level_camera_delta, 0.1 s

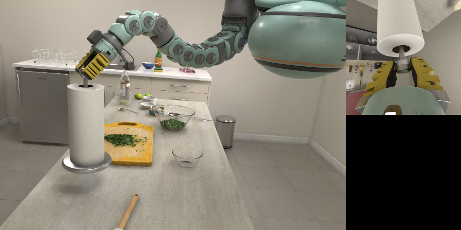R -233 137 798, -57 71 -42, 59 0 -80, 27. Camera 504, 2 29 96, 100 -7 0

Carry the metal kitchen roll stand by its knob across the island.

R499473501500500500479
